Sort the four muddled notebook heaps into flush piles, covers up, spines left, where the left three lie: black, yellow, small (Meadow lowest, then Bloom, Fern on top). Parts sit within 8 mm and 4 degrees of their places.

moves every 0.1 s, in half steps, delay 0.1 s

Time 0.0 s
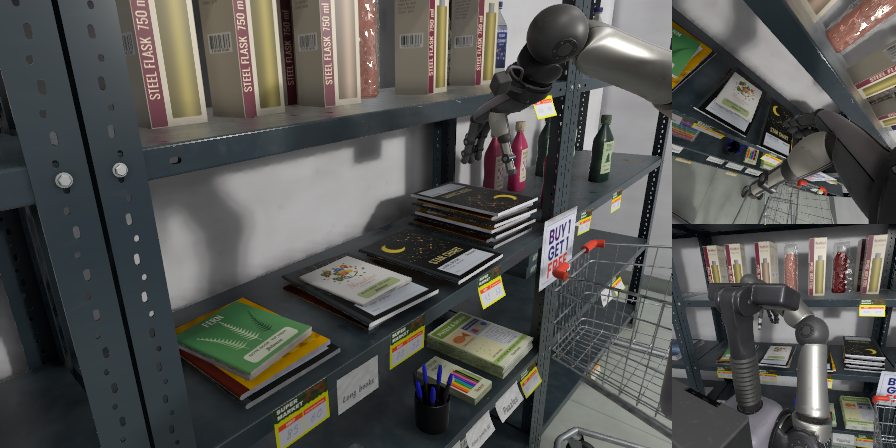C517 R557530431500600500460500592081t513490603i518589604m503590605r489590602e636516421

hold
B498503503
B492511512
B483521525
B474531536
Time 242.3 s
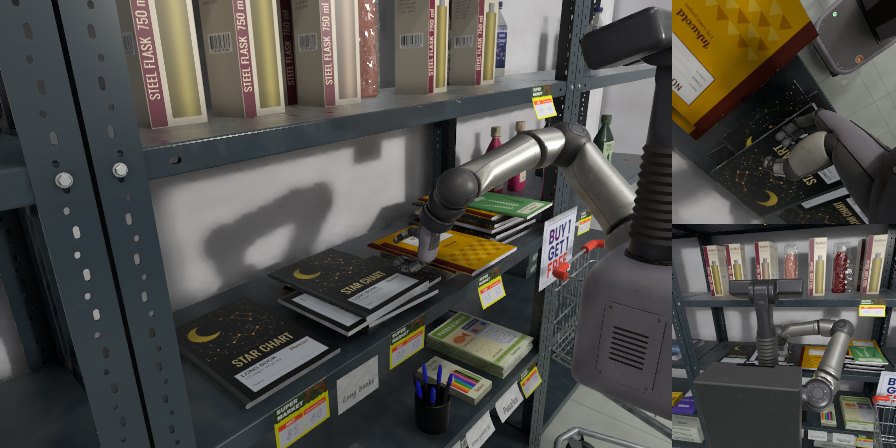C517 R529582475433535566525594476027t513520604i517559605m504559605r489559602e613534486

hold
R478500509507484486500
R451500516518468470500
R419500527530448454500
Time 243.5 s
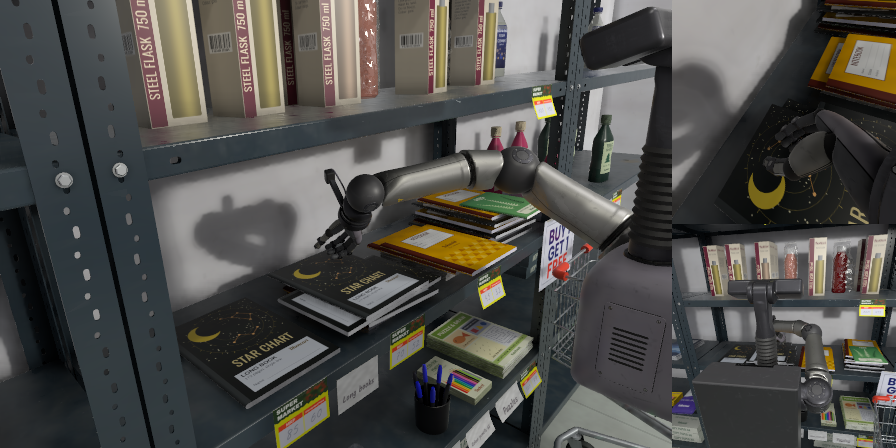C517 R487584489424562517551542575027t513520604i517559605m504559605r489559602e584543473

R402500534552416475500
R426500526539436482500
R449502517528454489500
R473512509517474496500
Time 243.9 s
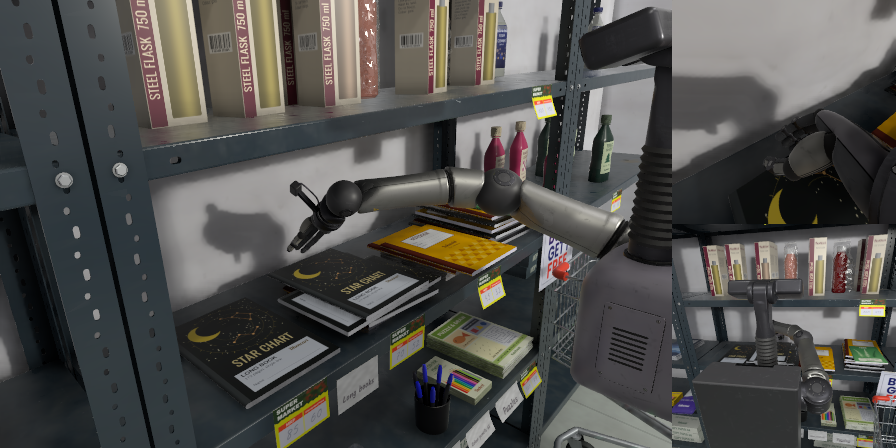C517 R471585495430571501514512598027t513520604i517559605m504559605r489559602e575552468

R488522504
R498528499502496501500
R501526496
R511516487
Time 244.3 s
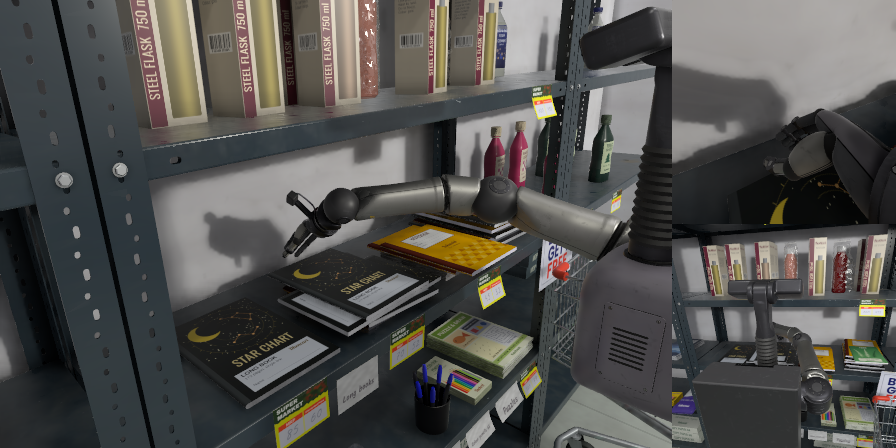C517 R469589496431572499506507600027t513520604i517559605m504559605r489559602e573556467

R524508477
R540500462
R552498451
R552496451
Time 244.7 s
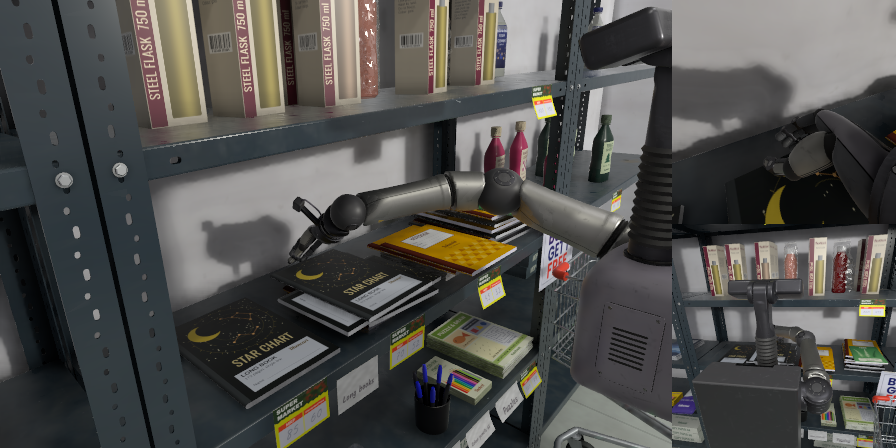C517 R472590493431572499506508600027t513520604i517559605m504559605r489560602e576552470

R543496459
R526498476
R511496487
R502476494
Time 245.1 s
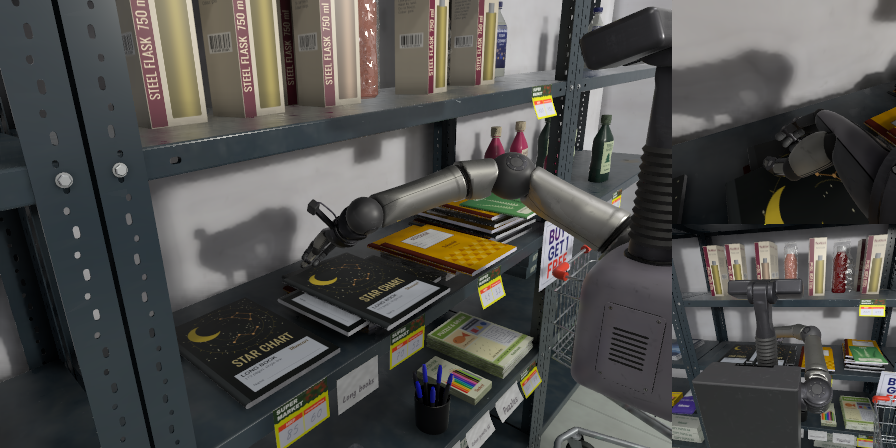C517 R479590486431572499506507600027t513520604i517559605m504559605r489560602e582546473

R504456495498504499500
R524454481490520503500
R556466459478540507500
R599480428459572512500
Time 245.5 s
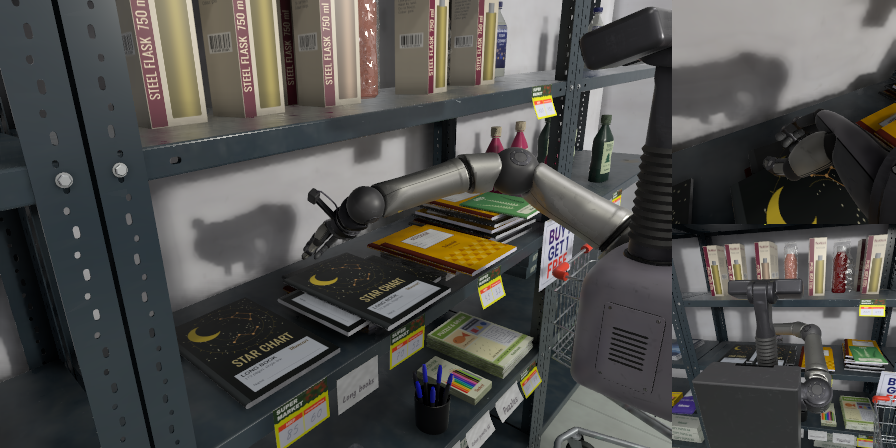C517 R482584484430572501512511599027t513520604i517559605m504559605r489560602e583543472

R634486405444598519500
R654490391434614527500
R659494389432618532500
R655498394432618539500
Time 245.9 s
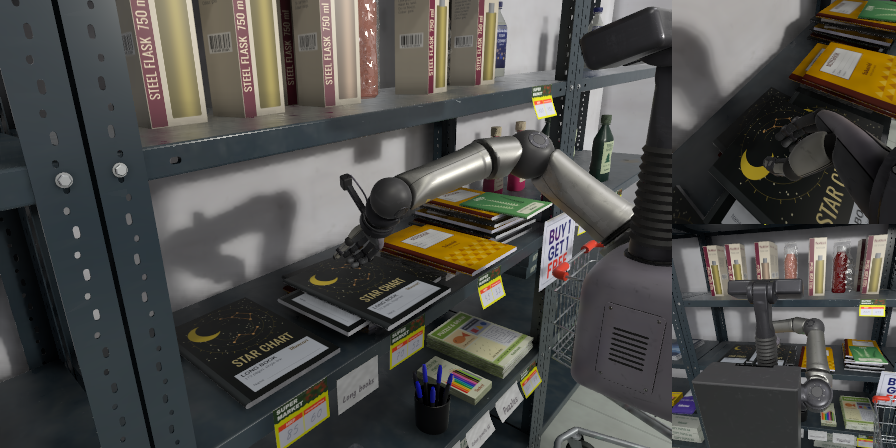C517 R500582471426566515551539576027t513520604i517559605m504559605r489560602e588535471

R649504400433616543500
R642510406434614550500
R636514412438610552500
R613518427450592548500
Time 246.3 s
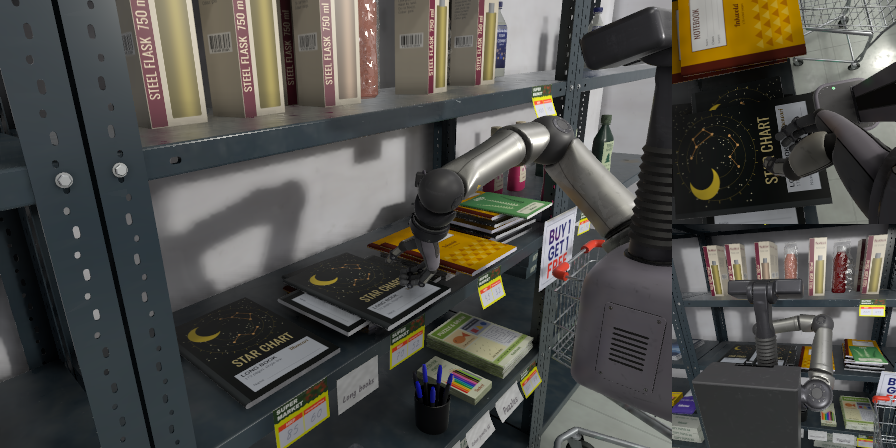C517 R528582452430556544564577501027t513520604i517559605m504559605r489560602e598530474

R584522446463570537500
R546534468476542523500
R520546486
R503554497
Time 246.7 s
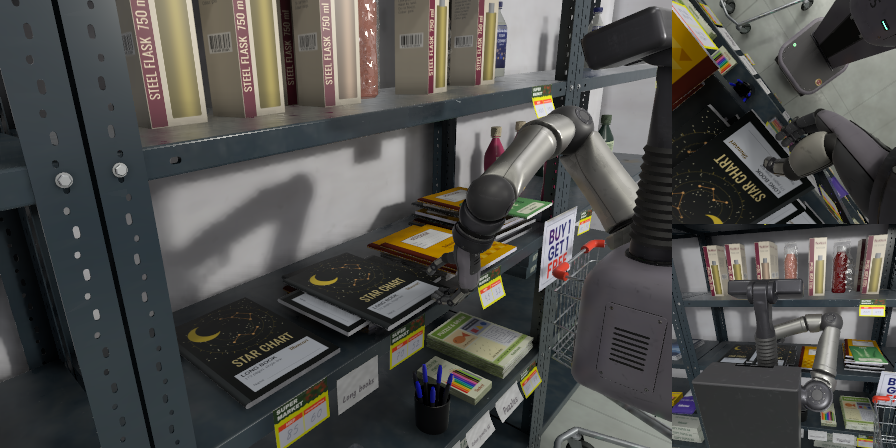C517 R542587444439553559539585464027t513520604i517559605m504559605r489560602e607526475

R498554499
R498538499
hold
hold
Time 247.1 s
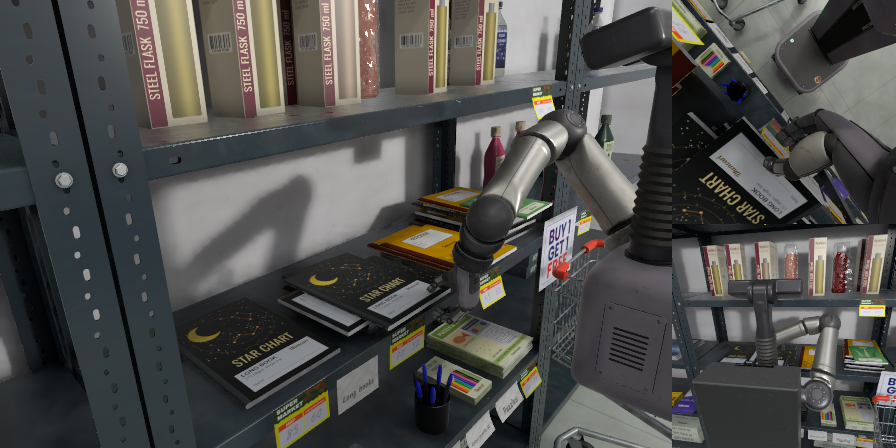C517 R542595444439553559538585463027t513520604i517559605m504559605r489560602e605527476

hold
hold
R489500507
R478500518500502500500
R467500526
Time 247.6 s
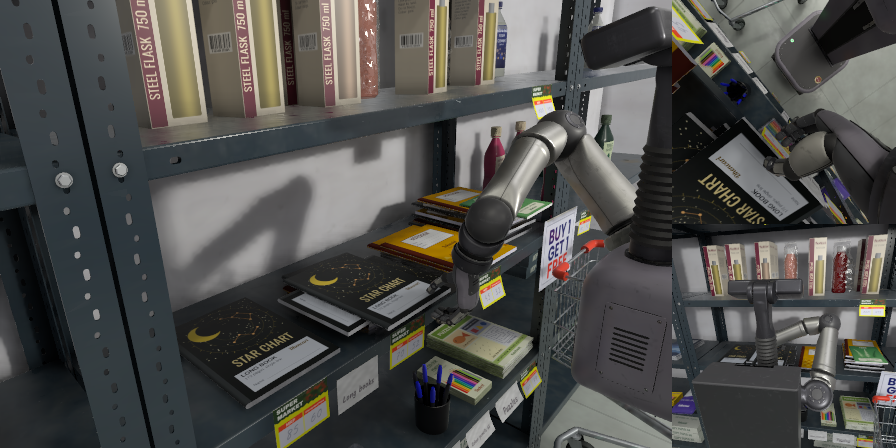C517 R541595444439554559538584462027t513520604i517559605m504559605r489560602e604528476

R462498528502502501500
R465498525502502501500
R473498520503502503500
R488494508514502514500
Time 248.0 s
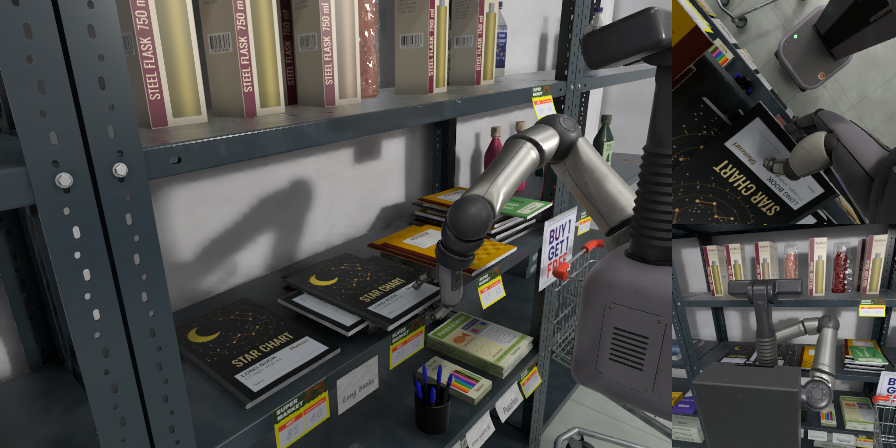C517 R536595449440553560538585462027t513520604i517559605m504559605r489560602e603529477

R501488498529500530500
R509480488550500549500
R512474485562500562500
R512474485560500561500
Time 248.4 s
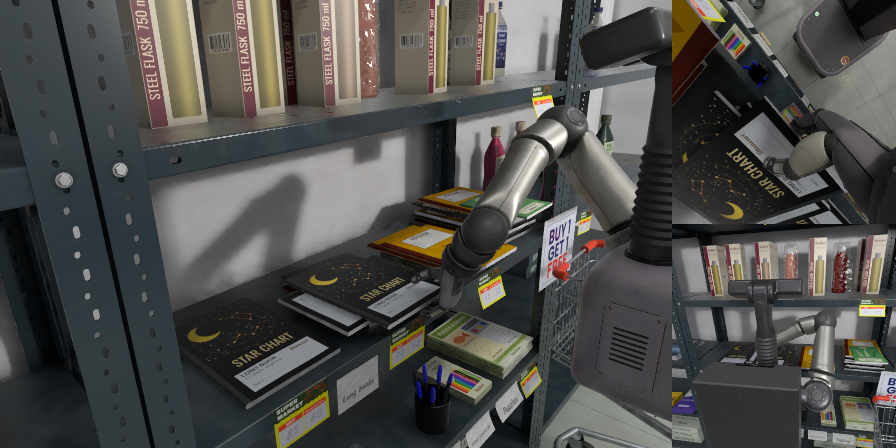C517 R535592450433528568520596480027t513520604i517559605m503559605r489560602e603525472

R511478489549498552500t500503500r500495500
R507486494530498533500t500504500
Rt500504500r500494500
Rt500504500r500500499
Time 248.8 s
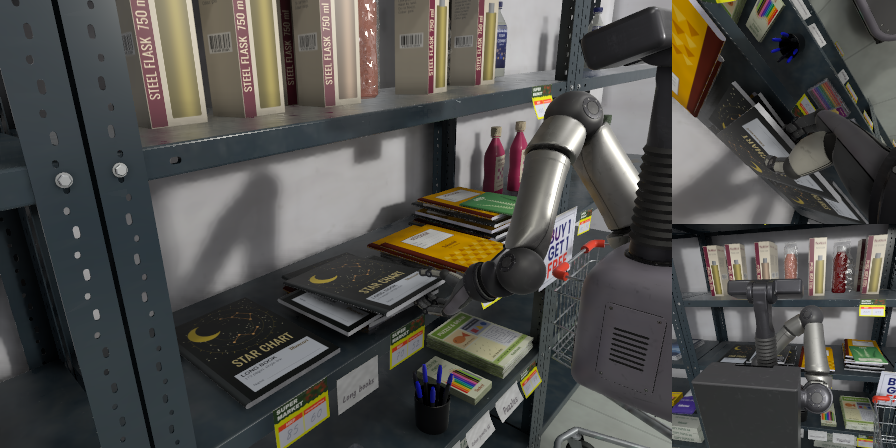C517 R536588448430489570493599508024t513522604i517559605m503559605r489557603e600518456

Rt500504500
hold
Rt500504500
hold
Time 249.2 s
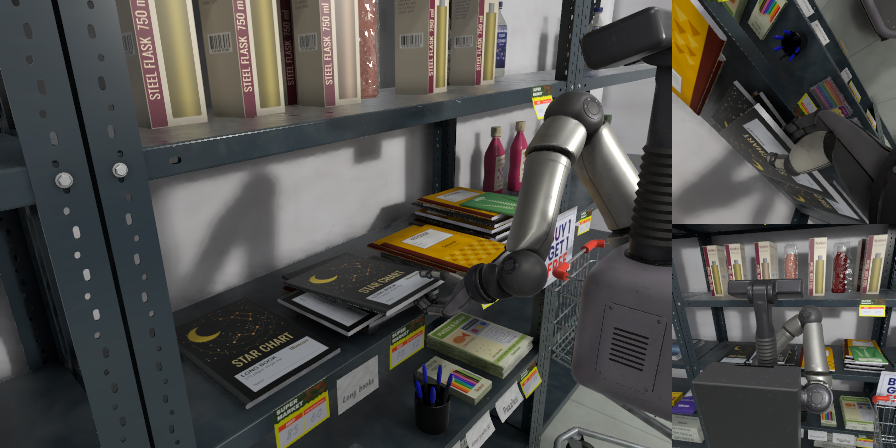C517 R536588448430488570492599509020t513526604i517559605m503559605r489558602e599518454

Rt500504500
Rt500504500
hold
Rt500503500
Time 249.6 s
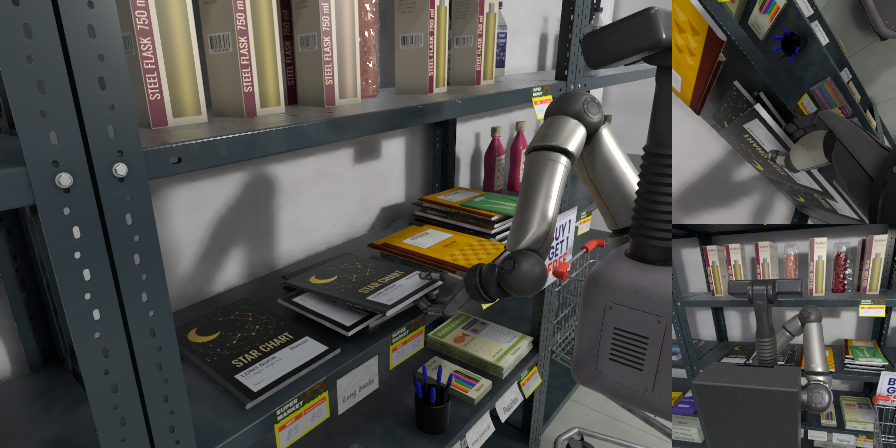C517 R536588448430488570492599508016t513531604i517559605m503559605r489558602e599518455

Rt500503500
Rt500503500
Rt500504500
Rt500502499i500498500m500499500
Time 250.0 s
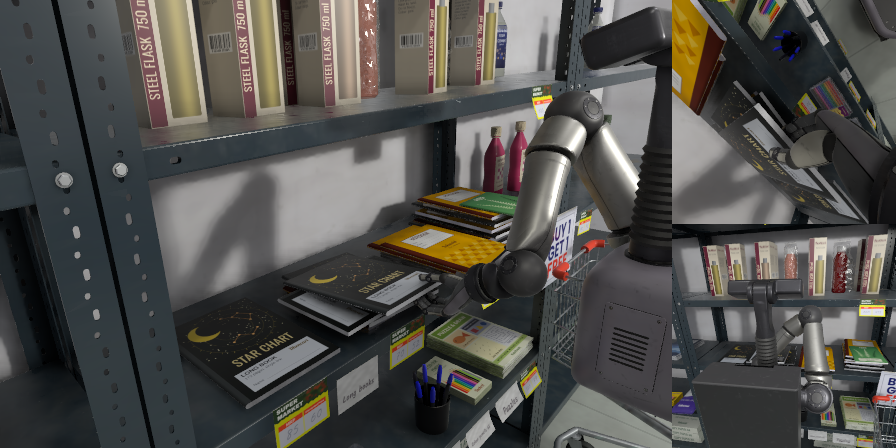C517 R536588448430488570492599508013t513534604i517559605m503559605r489558602e599518455

Rt501512495i500491498m500495499r500499500
Rt503523487i500484495m500492497r501497499
Rt504529481i499480493m500489496r501495499
Ri499481493
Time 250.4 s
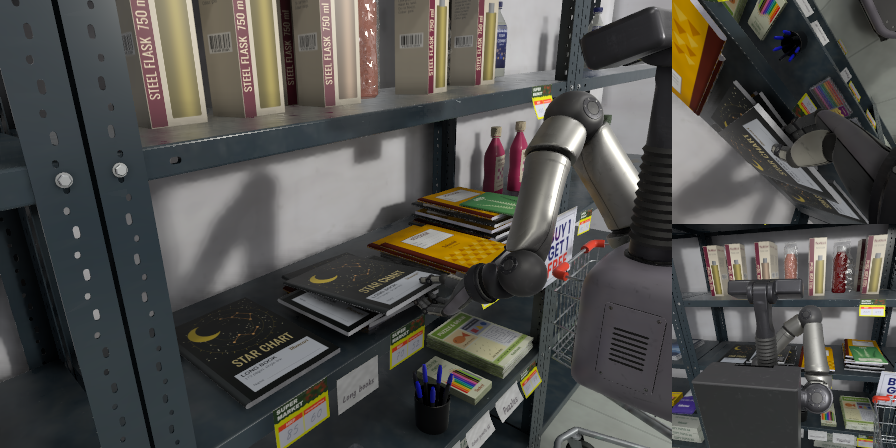C517 R536588448430489570492599508004t513540602i518556605m503557605r490557601e599518455

Rt504526483i499480493
hold
Rr500496499
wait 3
R501494498501500503500
R501476498504500506500
R501456496509500510500
R501438496514500514500e527486497
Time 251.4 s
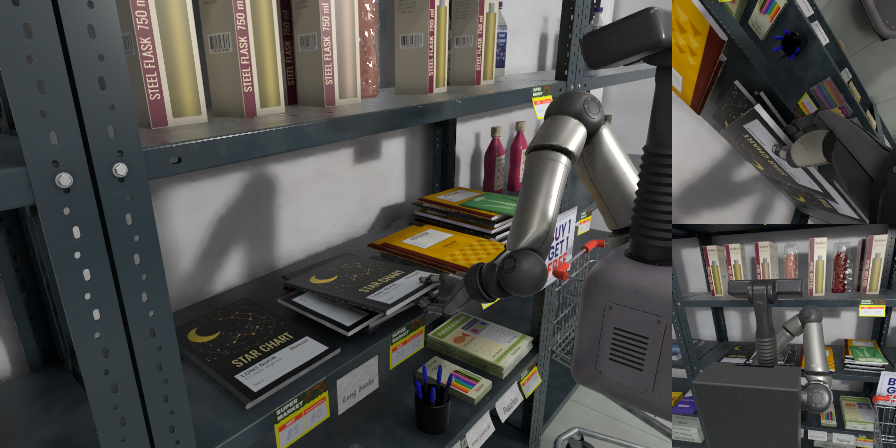C517 R536587448430488570492599509004t513540602i516556605m503557605r489556602e600517454

R501434496513500516500e521494512
R501448498510500512500e511500517
Re503502510
hold
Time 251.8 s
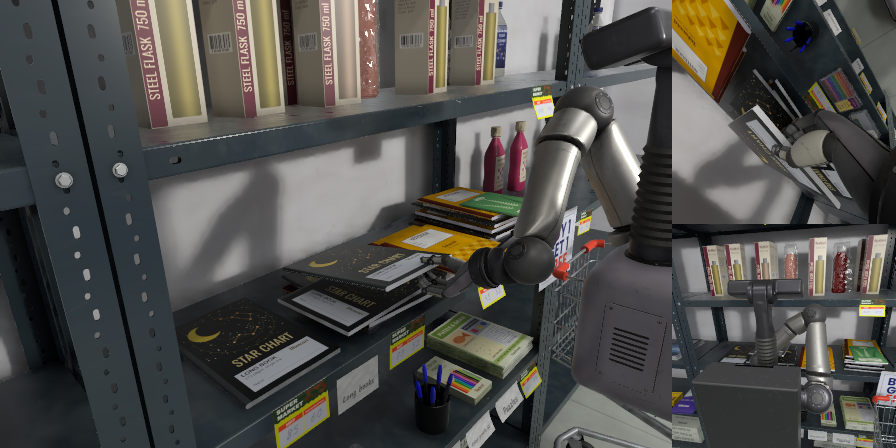C517 R537576448431478569485598515005t513539603i516556605m503557604r490555601e604516456

R500496500
hold
hold
R501498498503500503500
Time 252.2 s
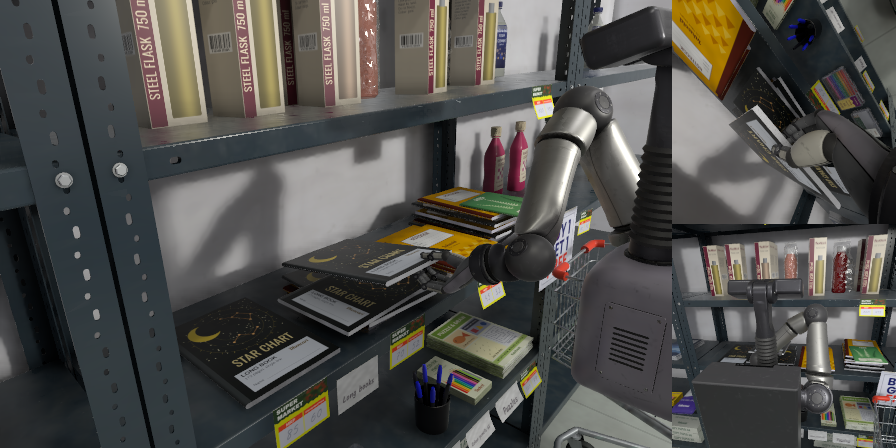C517 R537575448431477569484597516005t513539603i516556605m503557604r490555601e604516456

hold
B499504500
B495514500
B491528499
